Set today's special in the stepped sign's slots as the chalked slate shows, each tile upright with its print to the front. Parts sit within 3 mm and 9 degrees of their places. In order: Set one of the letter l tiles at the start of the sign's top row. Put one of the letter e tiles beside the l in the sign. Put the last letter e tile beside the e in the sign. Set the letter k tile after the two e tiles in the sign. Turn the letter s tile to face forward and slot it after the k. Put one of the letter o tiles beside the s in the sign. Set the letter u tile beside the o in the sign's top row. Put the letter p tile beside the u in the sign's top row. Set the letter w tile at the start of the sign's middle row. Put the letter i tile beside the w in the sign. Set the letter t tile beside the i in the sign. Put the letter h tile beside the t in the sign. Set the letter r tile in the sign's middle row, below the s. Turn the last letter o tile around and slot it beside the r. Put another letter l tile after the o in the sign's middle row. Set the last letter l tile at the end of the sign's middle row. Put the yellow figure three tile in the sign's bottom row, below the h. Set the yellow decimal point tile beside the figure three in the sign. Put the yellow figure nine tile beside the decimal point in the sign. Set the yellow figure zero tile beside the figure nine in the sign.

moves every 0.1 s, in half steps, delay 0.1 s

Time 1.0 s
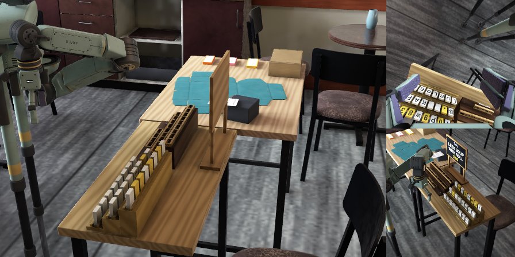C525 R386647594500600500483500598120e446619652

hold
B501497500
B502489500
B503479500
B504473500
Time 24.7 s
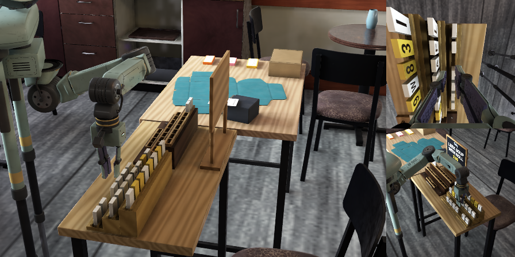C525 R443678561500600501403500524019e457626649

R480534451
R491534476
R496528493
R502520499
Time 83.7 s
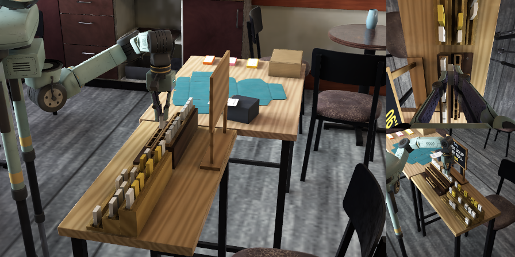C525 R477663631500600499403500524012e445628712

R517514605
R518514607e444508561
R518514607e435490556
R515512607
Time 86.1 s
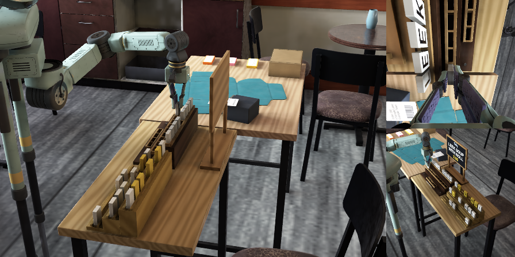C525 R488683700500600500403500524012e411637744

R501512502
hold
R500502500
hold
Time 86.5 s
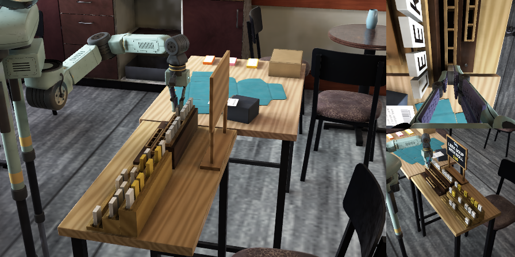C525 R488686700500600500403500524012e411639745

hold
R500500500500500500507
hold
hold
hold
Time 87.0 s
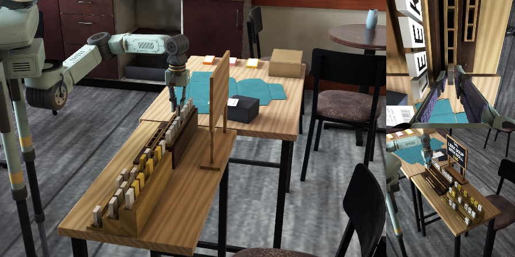C525 R488686700500600500403500524018e411639745

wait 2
R500490500
R499478498
R498464491
R496454480
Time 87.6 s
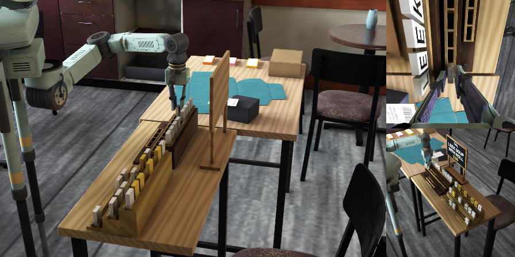C525 R488684700500600500403500524019e411638745

R492456452
R489462426
R483472407
R481480399
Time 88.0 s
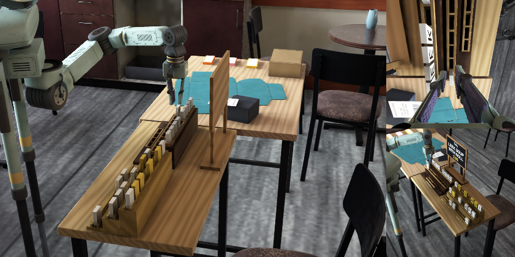C525 R487674690500600500403500524019e414632741

R482486393
R482490390
R481492396
R480492394
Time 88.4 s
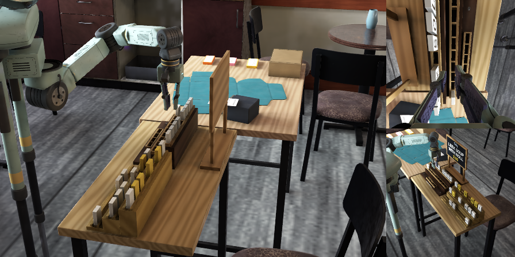C525 R483671667500600501403500524019e424627733

R480492392
R482492390
R482492393
R481492396e559508433
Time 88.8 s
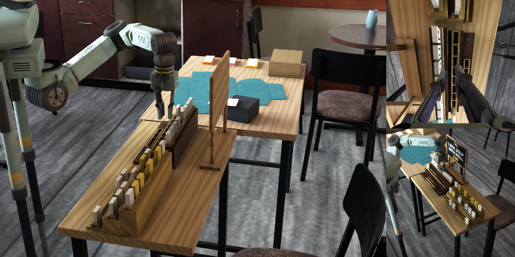C525 R479669644500600501403500524019e434621721

R483492397e558514429
R482494393
R480492392
R480490392
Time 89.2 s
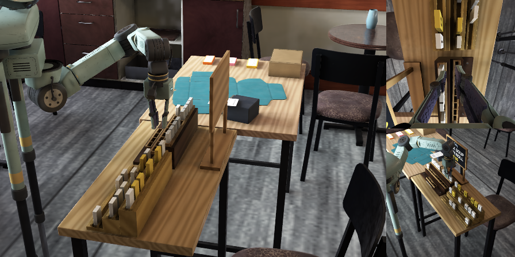C525 R475668624500600501403500524019e446621705

R483492397e541514412
R481492396e539520406
R480494392
R482492393
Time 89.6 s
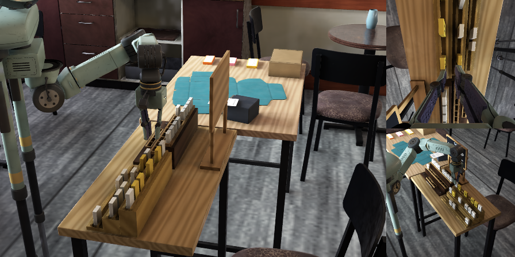C525 R470665597500600500403500524019e454622684

R481492396
R482492393
R482492393
R482492393
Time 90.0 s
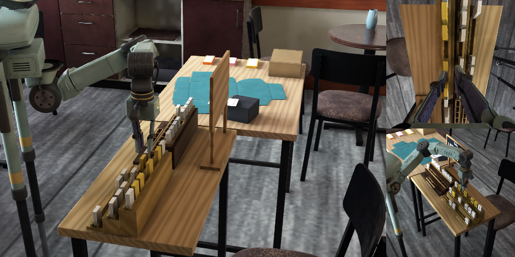C525 R466664574500600501403500524019e456620661

R483492395
R484494396
R484500402
R485506409
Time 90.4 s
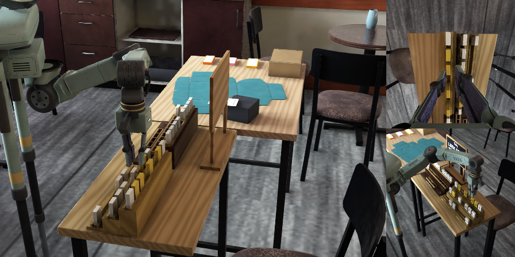C525 R463662553500600501403500524019e451621637

R488518429
R492526450
R500530474
R502526490
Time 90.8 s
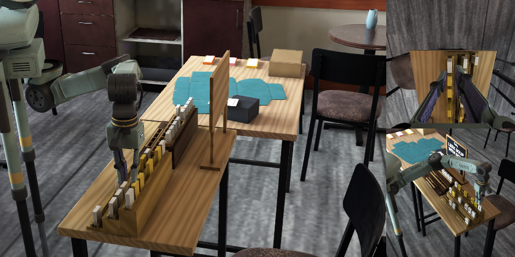C525 R459665534500600501403500524019e445624621

R503520500
R501514502
hold
hold
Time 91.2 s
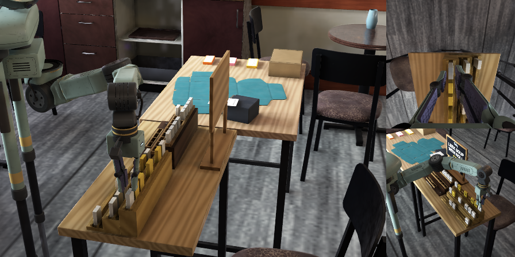C525 R460670533500600500403500524019e446626621

hold
R500508500
R500518500
R500526500
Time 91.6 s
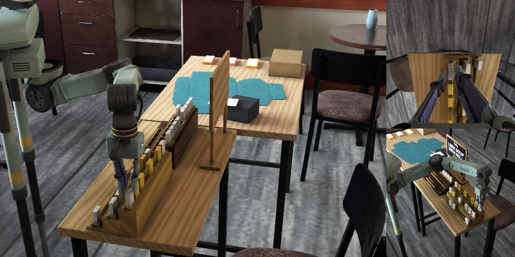C525 R460671533500600500403500524019e446626621

R500526500
R500520500
R500512500
R500506500
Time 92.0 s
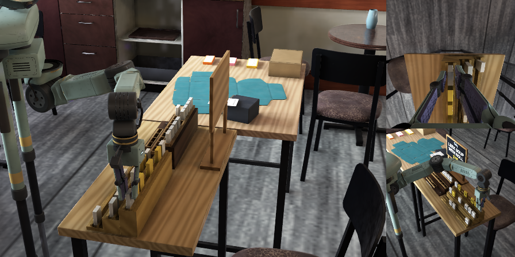C525 R459676533500600500403500524019e448629621

hold
hold
R500498500500500500491
hold
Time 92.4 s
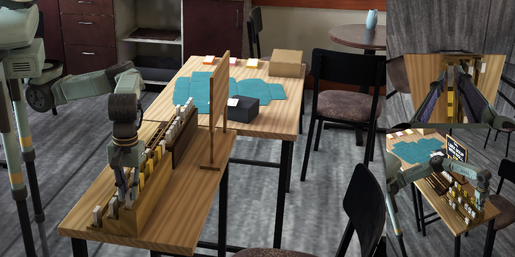C525 R459677533500600500403500524019e448629622

R500500500
hold
hold
R500500500500500500497
hold
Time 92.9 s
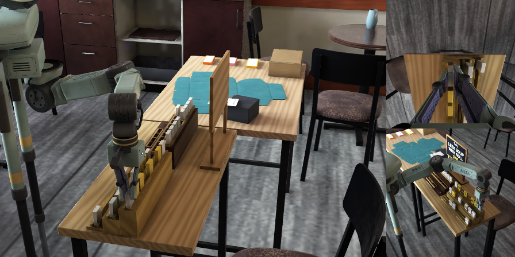C525 R459677533500600500403500524012e448629622

hold
R500490500
R500478500
R500460500
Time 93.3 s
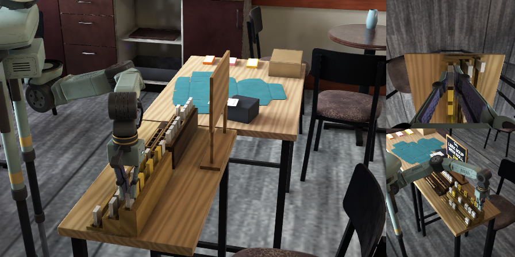C525 R460675533500600500403500524012e448629621

R501448502
R503434516
R505430535
R511448566
